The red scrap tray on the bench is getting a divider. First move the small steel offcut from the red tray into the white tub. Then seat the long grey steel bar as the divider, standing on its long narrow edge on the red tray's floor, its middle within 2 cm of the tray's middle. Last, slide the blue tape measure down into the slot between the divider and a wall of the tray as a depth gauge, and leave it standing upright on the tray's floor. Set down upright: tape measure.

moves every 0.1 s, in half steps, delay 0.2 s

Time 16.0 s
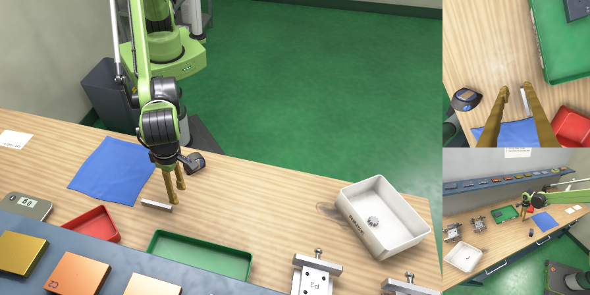C549 R462689369502600499470499405034e439565500

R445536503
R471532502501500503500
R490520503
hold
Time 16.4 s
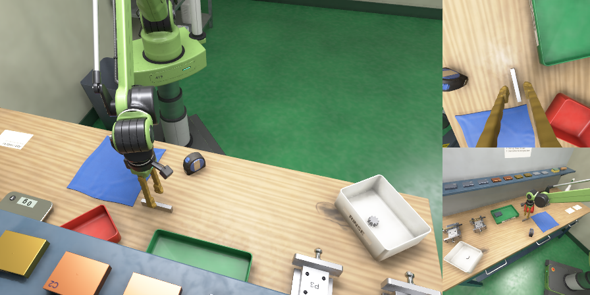C549 R449696370501600500471500404034e435567497

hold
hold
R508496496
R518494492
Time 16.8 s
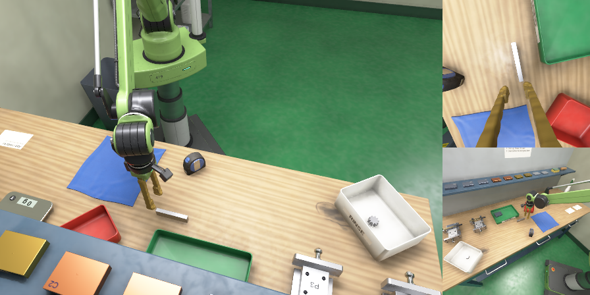C549 R449698370500600500471500404034e435567497

R528496487
R532498484
R527498485
R521500489
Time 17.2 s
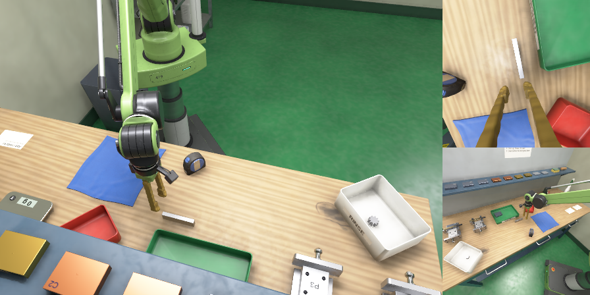C549 R454697368500600500471500404034e437569495

R510500495
hold
hold
hold
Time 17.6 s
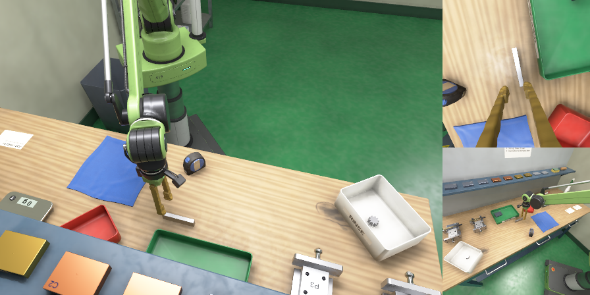C549 R457698366500600500471500404034e439571494

hold
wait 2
R499498504
hold
hold
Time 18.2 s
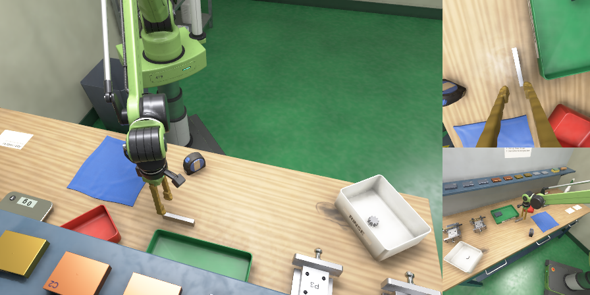C549 R457698366500600500471500404034e438570494

hold
R509498493
R523498485
R537504475500498500500
R544512474
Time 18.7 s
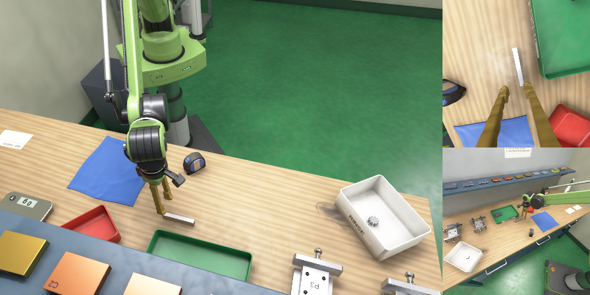C549 R458698365500600500471500404034e439572493

R536528477
R522540487
R508538495
R503528499
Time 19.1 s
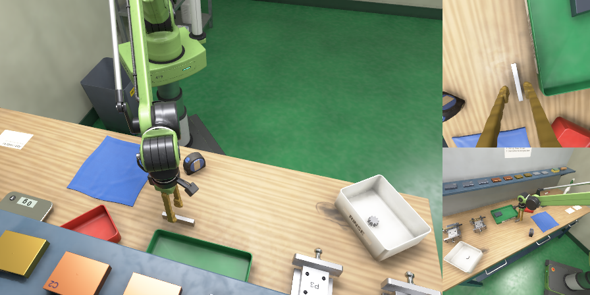C549 R466702360500600500472500404034e443578488

R499514502
hold
hold
R500498500500500500466
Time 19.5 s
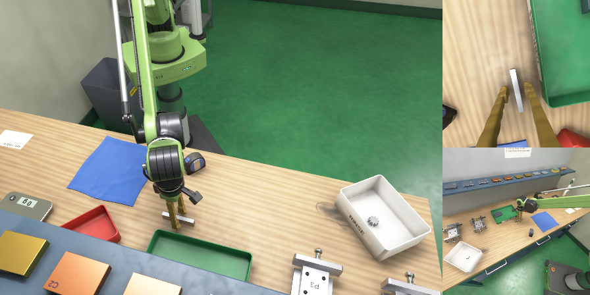C549 R467708360500600500472500404034e443580487

R500498500
hold
hold
hold
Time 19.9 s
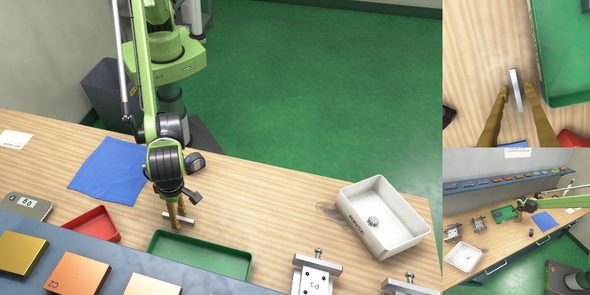C549 R467708360500600500472500404029e443580487

hold
hold
hold
hold
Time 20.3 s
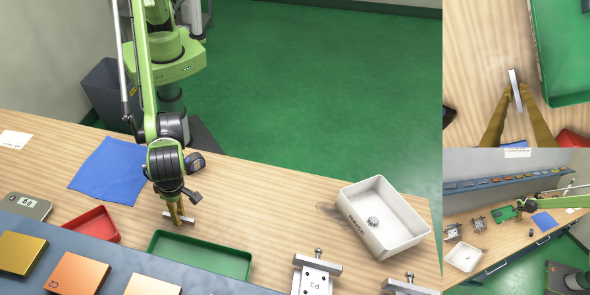C549 R467708360500600500472500404011e443580487

hold
hold
hold
R499482502
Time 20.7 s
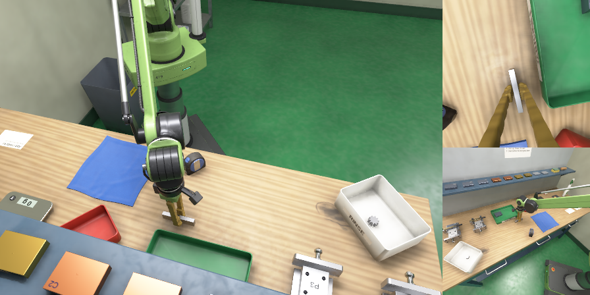C549 R467708360500600500472500404011e443580487

R499462502
R497438503
R493422502500498500500
R470420495500488500500
R442434489498478499500
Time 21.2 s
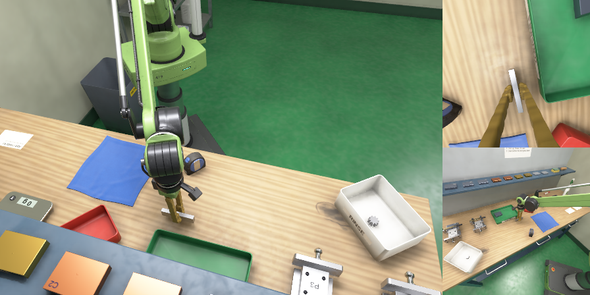C549 R467699360500600500472500404011e443576490

R421462483498468499500
R415482483500464500500
R413494480500462500500
R411498482500460500500
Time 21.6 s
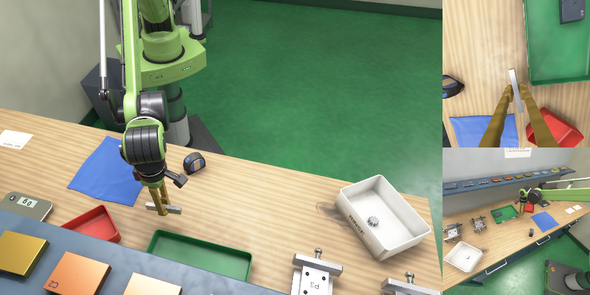C549 R455689357500600500490500401011e436574491

R413496482500460500500
R413496482499462502500
R413496482499462502500
R413496482500462500500
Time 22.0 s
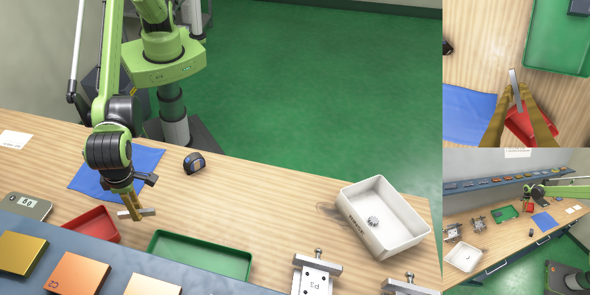C549 R437689353501600500518500402011e429576488

R413496482500462500500
R413498482500462500500
R415500483497468501500
R418502484497476501500
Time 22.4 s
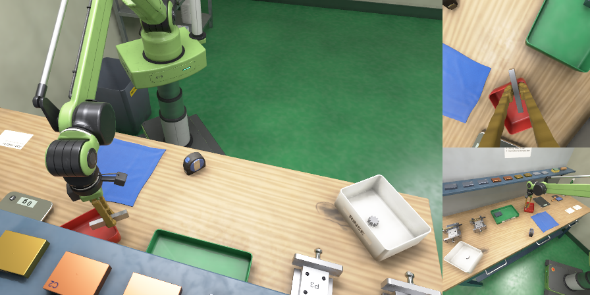C549 R417689348501600501547501412011e421580485

R438508490499486502500
R460514493
R482510497
hold
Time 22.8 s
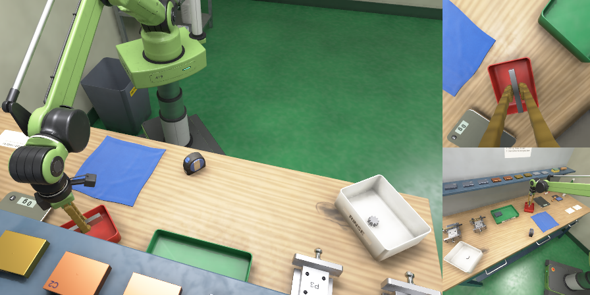C549 R404691345500600500557500418011e416585482

hold
hold
R497508503
R495524507
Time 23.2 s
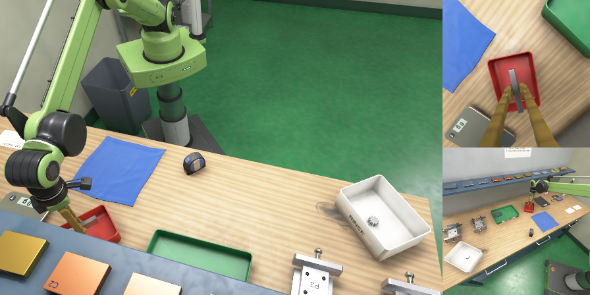C549 R403692345499600500557501418011e416585482

R495540507
R496548505
R497546501
R499536502
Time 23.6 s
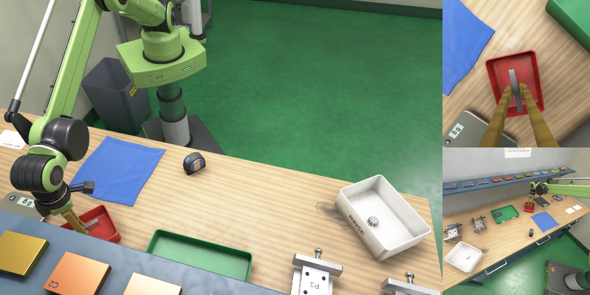C549 R402700346499600500557500418011e415587481

R499524502
R499516502
hold
hold
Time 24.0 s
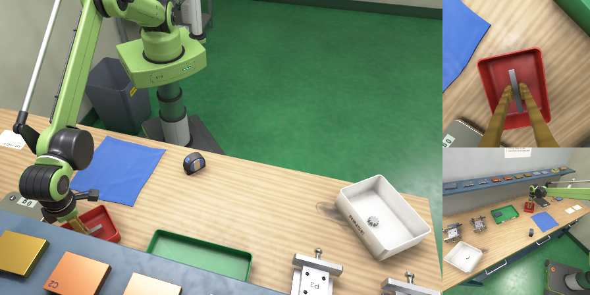C549 R402707346499600500557500418011e415590479

hold
hold
R499498502500500500517
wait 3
R497498501
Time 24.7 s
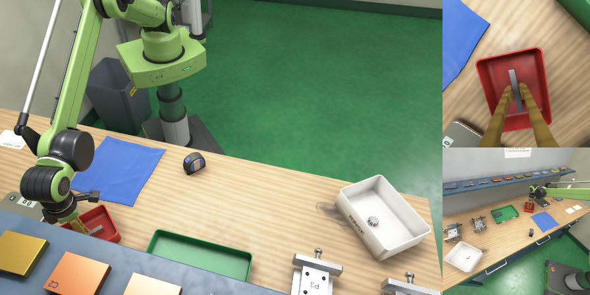C549 R402707346499600500557501418014e415590479

hold
hold
hold
R499480502
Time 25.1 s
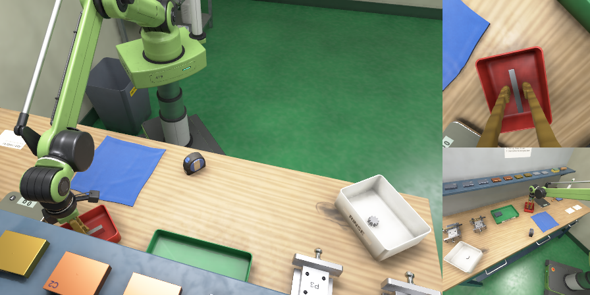C549 R402707346499600500557501418028e415590479

R501460503
R509438510
R521426518498500499504
R545432540
R566448557500498500508
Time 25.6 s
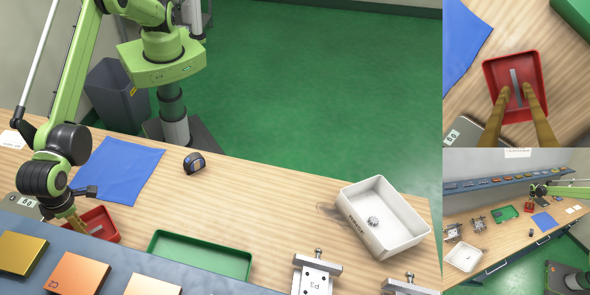C549 R404698347499600500557501418028e416584483

R582470567
R585484570501498498507
R585488575
R586490573501500498503
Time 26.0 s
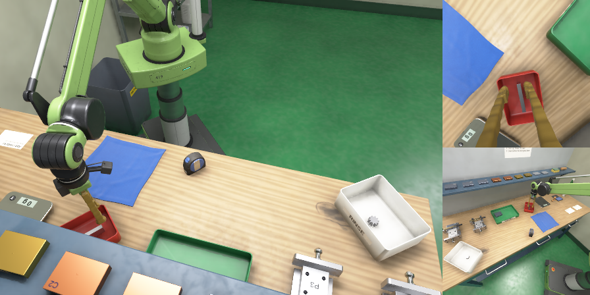C549 R418689358499600500558500418037e423570494

R586492573502500501500
R586492573502498501504
R584490572
R586490573501498498503
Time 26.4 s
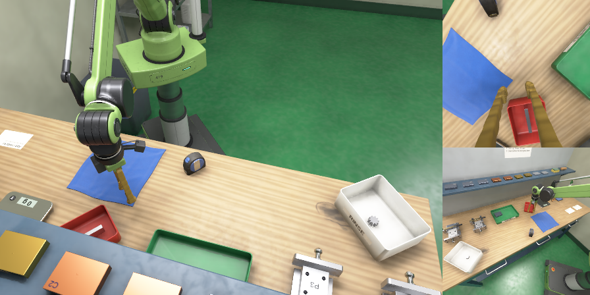C549 R436688374499600499558500419043e430560505

R586490573
R586490573503498499504
R586492573
R584494572
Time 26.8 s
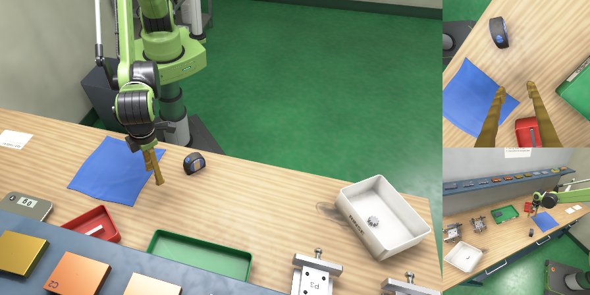C549 R453686389499600499559500419050e437553515

R577496567501500498500
R566500559
R550506542
R533510527
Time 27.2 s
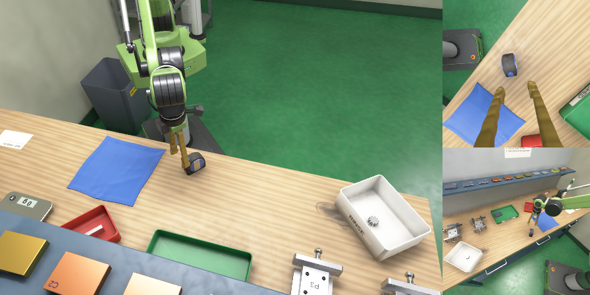C549 R470686403499600499560500420053e442548524

R514508514
hold
hold
hold
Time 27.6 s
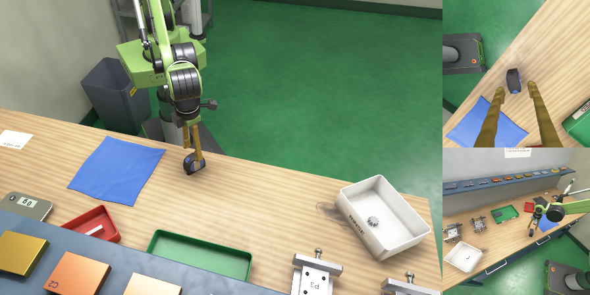C549 R476688408499600500560500420053e443548525

R501496509500504500500
R503496516500506500500
R503498516
R499498508500502500500
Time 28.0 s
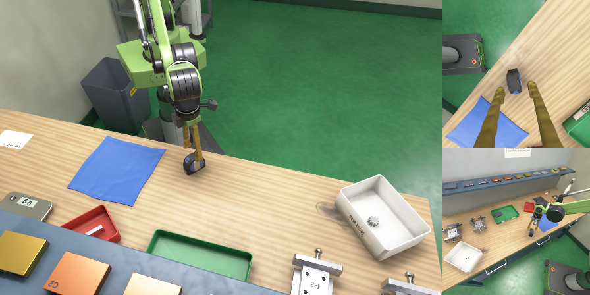C549 R476688409500600500558500419053e443548525

R499498502
hold
R499500502
R497510501
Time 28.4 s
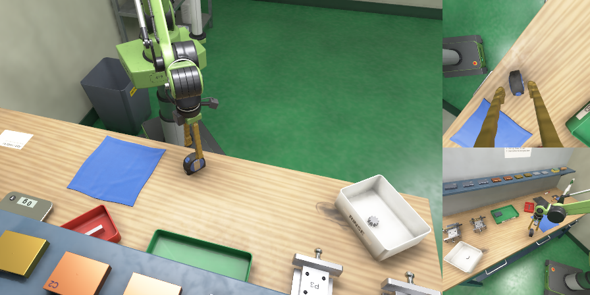C549 R477688410500600500557500418053e443547526

R497520501
R498532499
R498538499
R498534499
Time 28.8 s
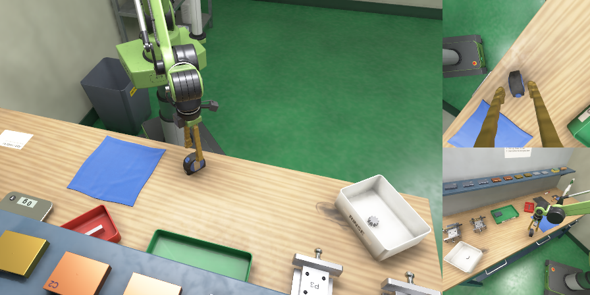C549 R477692410500600500557500418053e444549523

R499524502
R499512502
hold
hold
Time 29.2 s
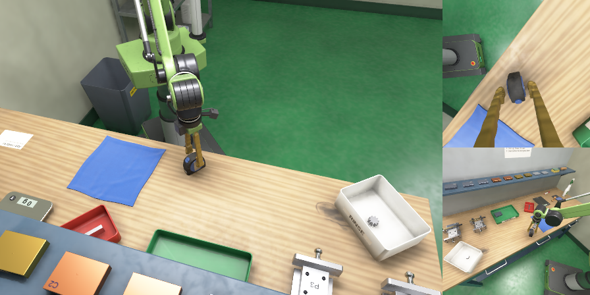C549 R477698410500600500557500418053e445551520

R499496504500500500465
hold
hold
hold
hold
